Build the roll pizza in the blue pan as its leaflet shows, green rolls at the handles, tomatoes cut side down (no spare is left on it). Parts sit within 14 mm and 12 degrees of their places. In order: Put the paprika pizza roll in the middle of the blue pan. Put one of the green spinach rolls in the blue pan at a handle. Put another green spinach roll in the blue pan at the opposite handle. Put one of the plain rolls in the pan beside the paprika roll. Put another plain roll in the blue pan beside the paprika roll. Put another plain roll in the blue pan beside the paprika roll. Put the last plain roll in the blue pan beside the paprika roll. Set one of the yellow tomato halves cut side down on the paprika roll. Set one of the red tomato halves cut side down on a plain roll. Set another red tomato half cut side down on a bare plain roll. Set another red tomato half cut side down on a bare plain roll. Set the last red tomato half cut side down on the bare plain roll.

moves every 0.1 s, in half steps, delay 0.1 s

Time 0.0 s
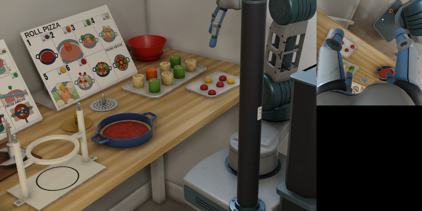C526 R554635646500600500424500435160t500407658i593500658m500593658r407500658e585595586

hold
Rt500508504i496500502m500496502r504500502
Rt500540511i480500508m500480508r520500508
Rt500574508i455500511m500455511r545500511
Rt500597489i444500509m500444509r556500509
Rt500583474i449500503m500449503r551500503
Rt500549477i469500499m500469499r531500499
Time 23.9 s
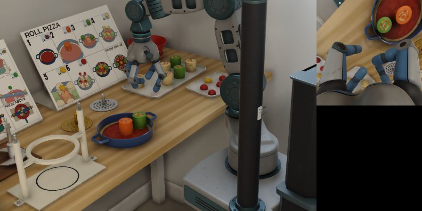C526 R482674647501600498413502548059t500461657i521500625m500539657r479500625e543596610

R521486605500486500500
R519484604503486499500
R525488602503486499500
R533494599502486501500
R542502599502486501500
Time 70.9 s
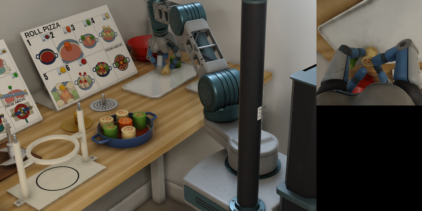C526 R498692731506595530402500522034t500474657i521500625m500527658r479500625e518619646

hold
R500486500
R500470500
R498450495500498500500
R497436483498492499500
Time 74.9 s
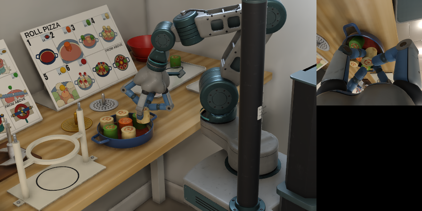C526 R481680608471595510469500405030t500476656i521500625m500524657r479500625e570602596

R500526500e488482521
R500526500e488484516
R501526498e486486511
R501524498e488488507
R500520500e488490506
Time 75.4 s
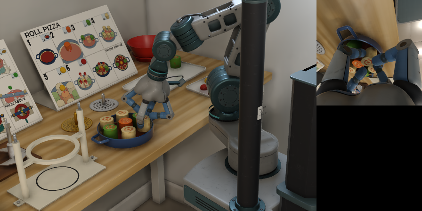C526 R481688607471595510469500405030t500476656i521500625m500524657r479500625e566598601

R502516501e492494503
R500510500e495496502
R500506500
R500502500
hold
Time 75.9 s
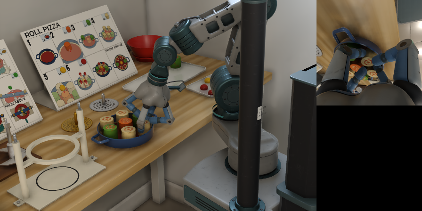C526 R481691607471595510469500405030t500476656i521500625m500524657r479500625e564596602

hold
Rt500487500m500509499
Rt500485499m500508499
Rt500486498m500508498
Rt500494500m500508501
Rt500502502m500504501
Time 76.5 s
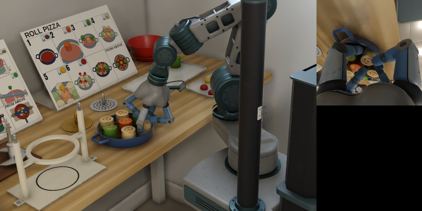C526 R481691607471595510469500405050t500462655i521500625m500531656r479500625e564596602

Rt500504503
Rm500500501
Rt500502501
Rt500501500
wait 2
R500486500
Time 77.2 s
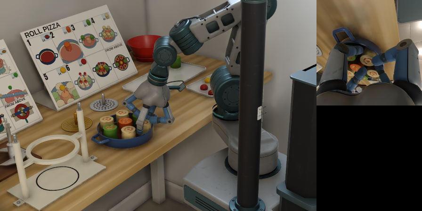C526 R481691607471595510469500405050t500465657i521500625m500535657r479500625e564596602

R501470503498500499500
R505452509496502498500e520496505
R511442519497506496500e524494505
R528446544495510496500
R536456570493512492500
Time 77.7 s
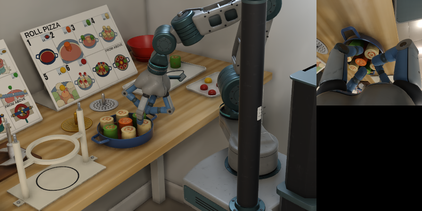C526 R482682609472596509467499406050t500465657i521500625m500535657r479500625e568596603

R545472588493512492500
R549486592493512492500
R551494593494512493500
R549500592494512493500
R549506592495514491500
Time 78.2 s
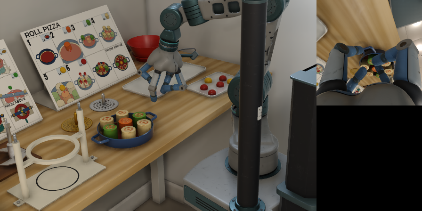C526 R494675631479598505457495410050t500465657i521500625m500535657r479500625e571595598

R549508592497514492500
R549510592497514492500
R551512593496514494500
R549512592497514492500
R550512590499514493500
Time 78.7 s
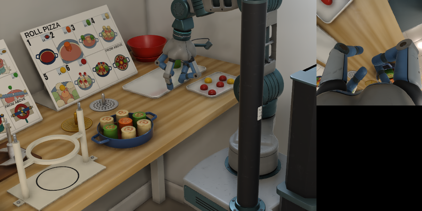C526 R509677656486599502446494416050t500465657i521500625m500535657r479500625e565594604

R554510587499514493500
R556510586499514493500
R556512588499512493500
R554514587499512493500
R554514587499514493500
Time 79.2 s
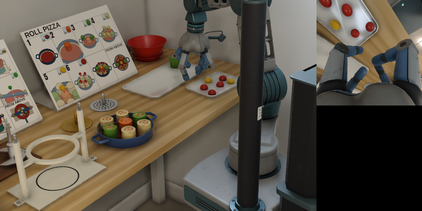C526 R524680680493600500436495423050t500465657i521500625m500535657r479500625e561597618

R553514585501514494500
R546516575501512494500
R538514564501510494500
R526512548503508495500
R515510529
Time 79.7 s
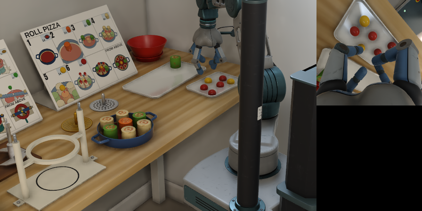C526 R538684701498600498427498431050t500465657i521500625m500535657r479500625e560604635

R505504513
hold
R498500499
hold
Rt500506500m500494500
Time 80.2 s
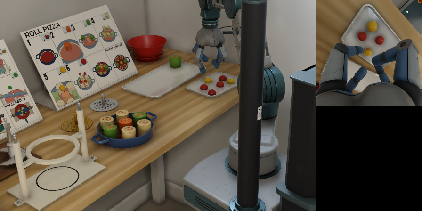C526 R541686705500600499426499433050t500465657i521500625m500535657r479500625e559606637

hold
hold
hold
hold
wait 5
R495514506500502500500
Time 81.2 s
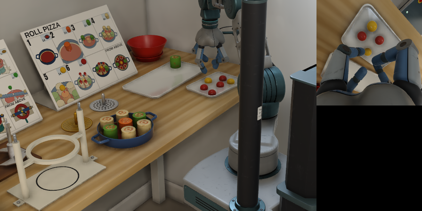C526 R541686705500600500426500433038t500471657i521500625m500529657r479500625e559606637

R489532510
R491544509
R497546501501500498500
R501536498
R500522500
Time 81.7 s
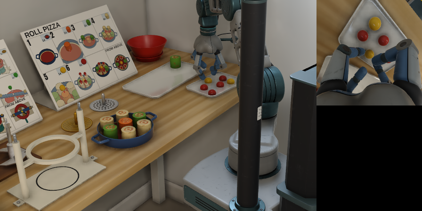C526 R539694707500600500426500433038t500471657i521500625m500529657r479500625e558608640

hold
R501502498
hold
R500500500
Rt500511500m500492501
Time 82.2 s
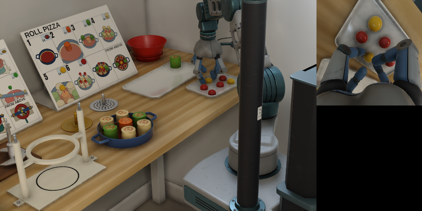C526 R539697706500600500426500433038t500471657i521500625m500529657r479500625e557608641

hold
Rm500491500
Rm500493499
Rt500504499m500489497
Rt500506498m500487496
Rt500508498m500486495
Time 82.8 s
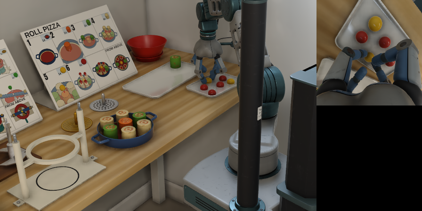C526 R539697707500600500426500433022t500480658i521500625m500521659r479500625e557608641

Rt500510497m500484493
Rt500512495m500483492
Rt500513494
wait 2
R500488500
R497474496
R488458483
R476450467499500502500e506482469
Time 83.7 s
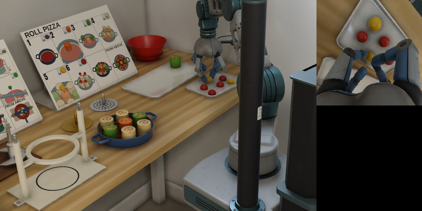C526 R539694706500600500426500433020t500482659i521500625m500521659r479500625e557608640

R459456445
R450466428
R439476418
R436482415
R439486414497500501500
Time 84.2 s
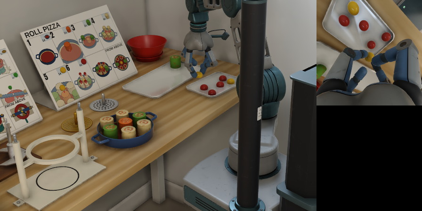C526 R527684691500600500426500433020t500482659i521500625m500521659r479500625e557601627

R439490414
R436490415
R436490416499500502500
R436490416
R436490416497500501500
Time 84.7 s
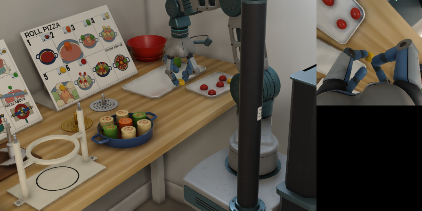C526 R510681668499600500426499433020t500482659i521500625m500521659r479500625e555596614

R433490417
R435490418
R436488416
R436488416
R436490416
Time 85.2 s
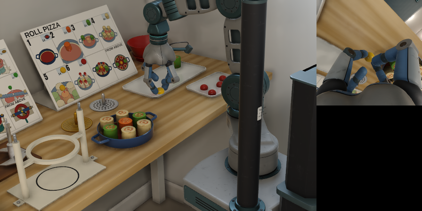C526 R492678645499600500425499433020t500482659i521500625m500521659r479500625e551595607

R436490416
R436490416
R436490419498500499500
R443494429
R453496440
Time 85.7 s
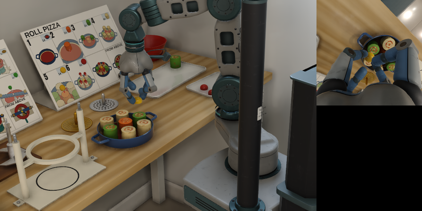C526 R474675623499600500425499434020t500482659i521500625m500521659r479500625e542594603

R466498455500500500500
R477502469
R489502486
hold
hold
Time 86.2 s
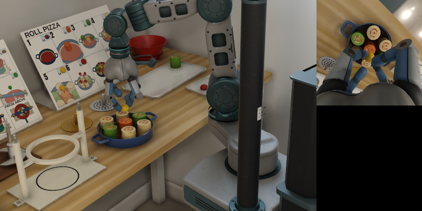C526 R466675612500600500425500434020t500482659i521500625m500521659r479500625e535595601

R500500500
R500502500
R501516498500498500500
R501530498
R501538498
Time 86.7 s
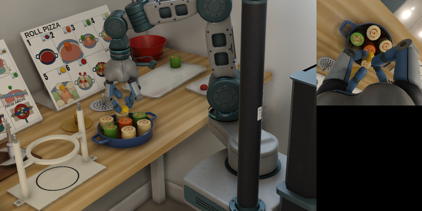C526 R466677612500600500426500433020t500482659i521500625m500521659r479500625e535595601

R502540501
R502532501
R500518500
R500506500
hold
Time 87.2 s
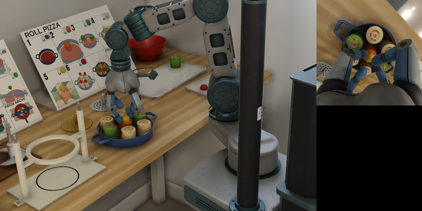C526 R466685612500600500426500433020t500482658i521500625m500521659r479500625e533595602

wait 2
Rt500488498m500509500
Rt500489497m500508499
Rt500489497m500508499
Rt500489500m500507500
Rt500496502m500503500
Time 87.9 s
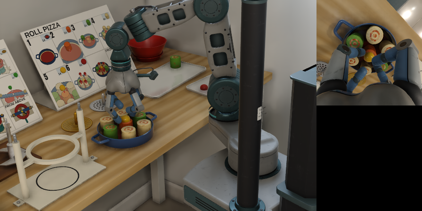C526 R466685612500600500426500433037t500471656i521500625m500528659r479500625e533595602

Rt500500502m500501499
hold
hold
Rt500501500
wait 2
R500488500
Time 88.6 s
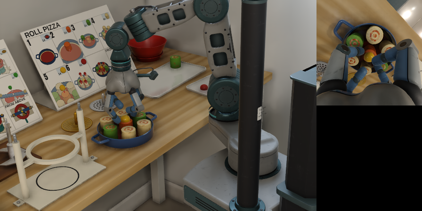C526 R466685612500600500426500433042t500469657i521500625m500530657r479500625e533595602

R502472501e509500504
R509460513500504500500e519498507
R521454530501510498500e526498506
R538460551501514498500
R553472571500518500500
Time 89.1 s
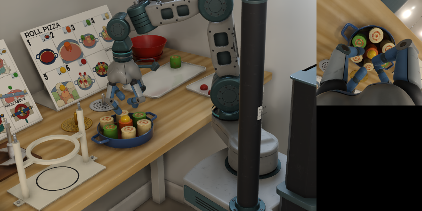C526 R468677615500600500423500436042t500469657i521500625m500530657r479500625e537595603

R561482582500520500500
R563490581501520498500
R563500578501518498500
R565508577501518498500
R567512578501520498500
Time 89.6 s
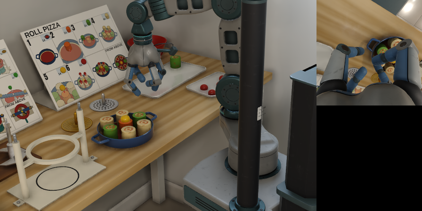C526 R484673636500600500413500450042t500469657i521500625m500530657r479500625e548594605

R566514575500520500500
R566516575502520501500
R565516577503520499500
R565514577501518498500
R565514577500518500500
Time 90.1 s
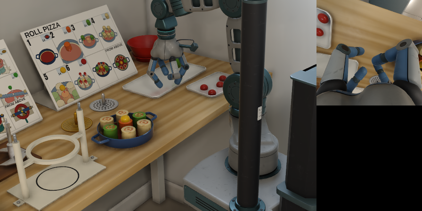C526 R503677656501600500406501467042t500469657i521500625m500530657r479500625e554595608

R566516575502520501500
R565514577503520499500
R565514577503518499500
R564516575502518501500
R558516565502518501500
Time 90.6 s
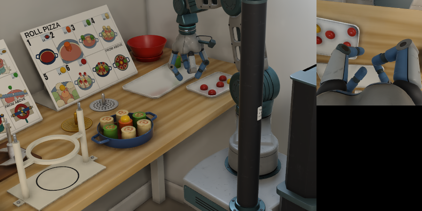C526 R521681677501600500401501484042t500469657i521500625m500530657r479500625e556596617

R547514555503514499500
R533510542503510499500
R520508527502508501500
R510506511
hold
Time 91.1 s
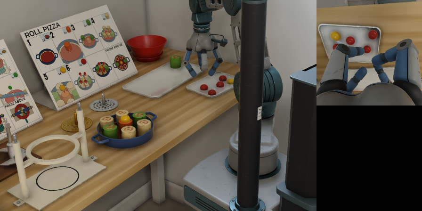C526 R533684690500600500400500496042t500469657i521500625m500530657r479500625e558599625

hold
hold
R504518502
R508536502498500499500
R505548503
